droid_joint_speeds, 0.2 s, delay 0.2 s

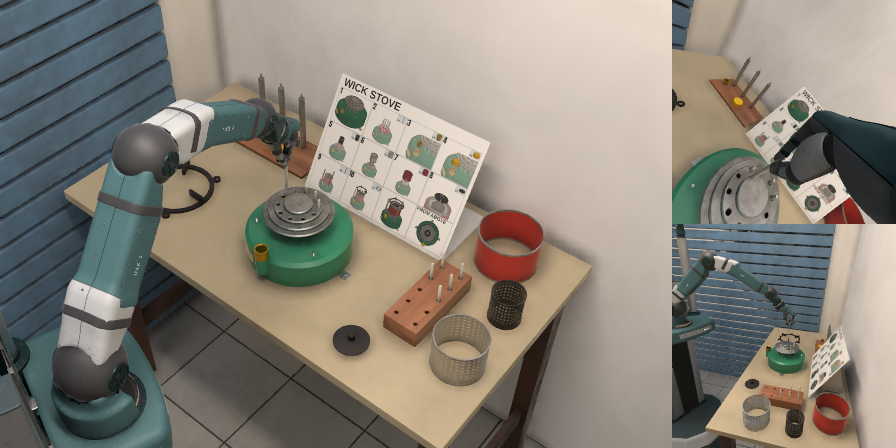R joints -34 34 87 19 0, 608 384 260, 5 3 -100, 83 56 6, 0, tips 15 38 124, 17 54 126, 6 44 65. Torso joints 667. Base. Camera -6 -870 1427, 36 61 -70, 86 -51 0

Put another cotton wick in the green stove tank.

[0.00, 0.05, 0.04, -0.11, 0.00, 1.00, 0.000, 0.000, 0.000, 0.000, 0.000, 0.000, 0.000, 0.000, 0.000, 0.000, 0.000, 0.000, 0.00]
